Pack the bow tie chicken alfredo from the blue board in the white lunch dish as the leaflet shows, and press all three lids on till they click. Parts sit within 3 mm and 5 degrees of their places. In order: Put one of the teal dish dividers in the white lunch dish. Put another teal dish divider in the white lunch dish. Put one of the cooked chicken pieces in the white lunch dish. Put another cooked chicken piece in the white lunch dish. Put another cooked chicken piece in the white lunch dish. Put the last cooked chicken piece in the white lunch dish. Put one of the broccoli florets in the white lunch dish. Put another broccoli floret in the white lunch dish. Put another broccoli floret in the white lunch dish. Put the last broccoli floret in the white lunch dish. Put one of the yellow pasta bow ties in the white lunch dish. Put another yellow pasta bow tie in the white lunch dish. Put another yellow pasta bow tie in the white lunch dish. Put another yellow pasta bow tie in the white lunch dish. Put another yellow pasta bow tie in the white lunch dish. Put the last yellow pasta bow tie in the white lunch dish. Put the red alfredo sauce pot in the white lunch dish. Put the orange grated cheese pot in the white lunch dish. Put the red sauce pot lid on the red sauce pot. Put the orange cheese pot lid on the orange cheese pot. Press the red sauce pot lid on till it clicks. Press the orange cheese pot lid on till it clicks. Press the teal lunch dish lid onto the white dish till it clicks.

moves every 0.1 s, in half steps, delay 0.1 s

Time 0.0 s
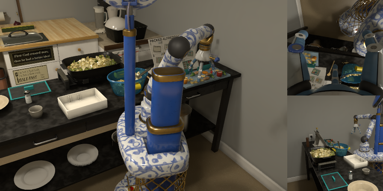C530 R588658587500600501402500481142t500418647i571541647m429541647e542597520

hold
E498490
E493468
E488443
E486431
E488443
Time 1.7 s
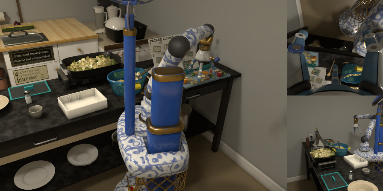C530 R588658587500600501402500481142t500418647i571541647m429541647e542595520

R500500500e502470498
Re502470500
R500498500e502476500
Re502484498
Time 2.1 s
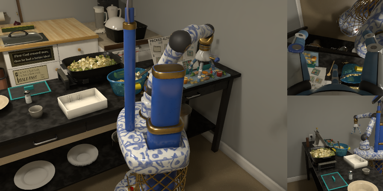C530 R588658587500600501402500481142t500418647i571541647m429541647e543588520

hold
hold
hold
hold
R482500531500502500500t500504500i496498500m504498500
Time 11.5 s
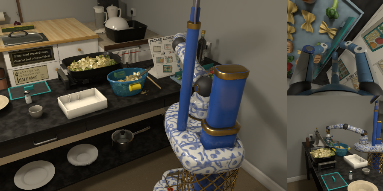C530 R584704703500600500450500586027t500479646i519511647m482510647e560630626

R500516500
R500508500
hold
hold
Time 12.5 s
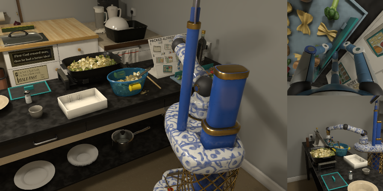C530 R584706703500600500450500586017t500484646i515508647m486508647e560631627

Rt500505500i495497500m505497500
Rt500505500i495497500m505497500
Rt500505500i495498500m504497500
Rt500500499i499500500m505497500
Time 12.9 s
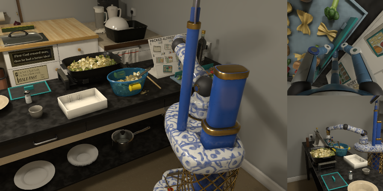C530 R584706703500600500450500586007t500488647i510506647m491506647e560631627

Rt500501499i498499499m504497499
Rt500505498i495496497m505496497
Rt500509497i491494495m508494494
Rt500511495i489493493m511493492
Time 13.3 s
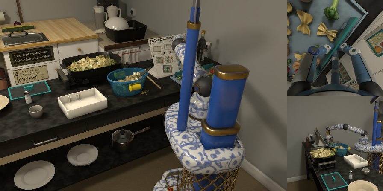C530 R584706703500600500450500586003t500489647i507505646m494505647e560631627

hold
hold
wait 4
R500468498e498490496
R498434494e497476488
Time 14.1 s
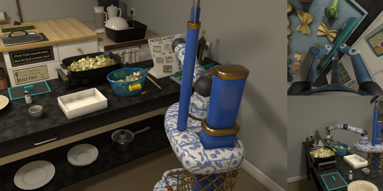C530 R584706703500600500450501586001t500489647i506505646m494505646e559630626

R487414483e492458476
R478412469500496500500e484448467
R471416458500484500500e475442458
R466422450498468500500e472440450
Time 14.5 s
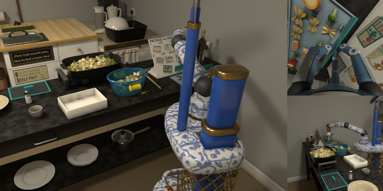C530 R581688699500600501448500585001t500489647i506505646m494505646e556619619

R462428447498454500500e478440445
R464430446498448500500e484442445
R464432448498446500500e488446445
R467434452498450500500e494452448
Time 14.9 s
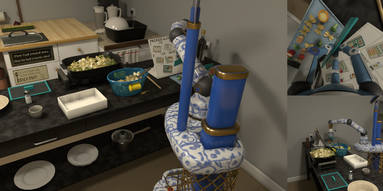C530 R574673687500600501423500564001t500489647i506505646m494505646e552607607

R473448462498464500500e497466460
R482464473498478500500
R491482487498490500500
hold
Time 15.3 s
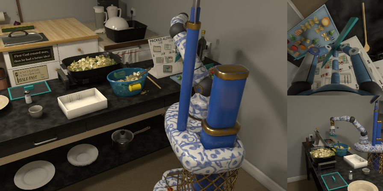C530 R569663680500600500410500544001t500489647i506505646m494505646e552601600

hold
hold
hold
B500501502
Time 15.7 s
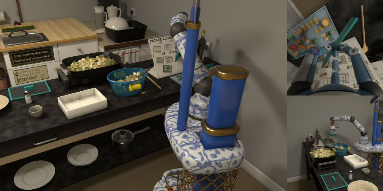C530 R568663680500600500410500544001t500489647i506505646m494505646e552601601

B499505509
B497512518
B495519527
B493525537
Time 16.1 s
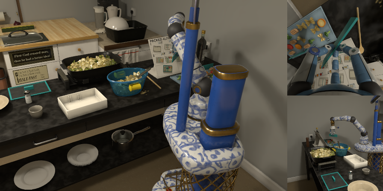C530 R557663677500600500408500540001t500489647i506505646m494505646e545601597

B492530545
B490535553
B488539559
B487543564
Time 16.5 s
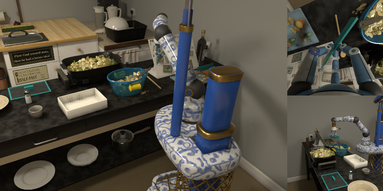C530 R523663664500600500403500525001t500489647i506505646m494505646e523601582

B487545568
B486547571
B486547572
B486547571
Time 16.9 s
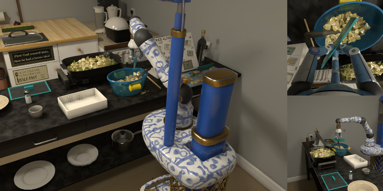C530 R481663638500600500400500505001t500489647i506505646m494505646e498601558

B486546569
B487545566
B488542563
B489538557
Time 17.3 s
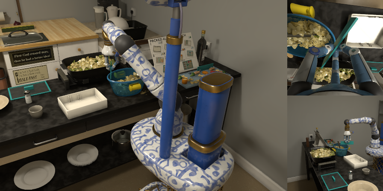C530 R443663601500600500401500483001t500489647i506505646m494505646e478601530

B490533550
B492528542
B494522533
R502500501 B496516523
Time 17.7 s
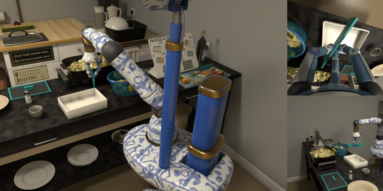C530 R428663580500600500404500473001t500489647i506505646m494505646e469601510

B498509513
hold
hold
hold
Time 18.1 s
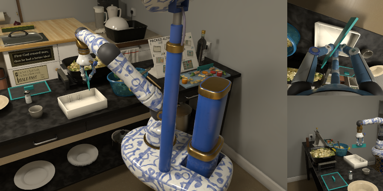C530 R425663576500600500404500471001t500489647i506505646m494505646e468601506

hold
hold
R476524504500486500500
R454548506501472498500
R437566511503460497500
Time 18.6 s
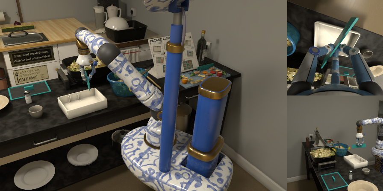C530 R422666576500600500406500465001t500489647i506505646m494505646e465604508

R433570510504450495500
R431570509504448498500
R434568508504452498500
R447554508503464500500e472550519
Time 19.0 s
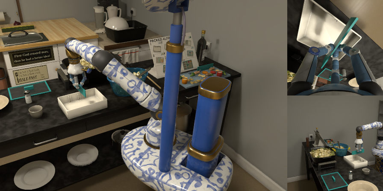C530 R407683578503600503427505432001t500489647i506505646m494505646e457616515

R462538505502478501500
R480520502503490503500
hold
hold
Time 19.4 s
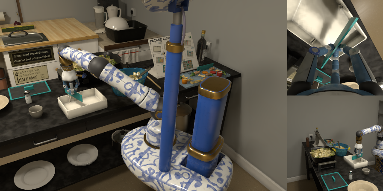C530 R401688579503600505434505425001t500489647i506505646m494505646e454621516

hold
hold
hold
hold
R502512501498498499500
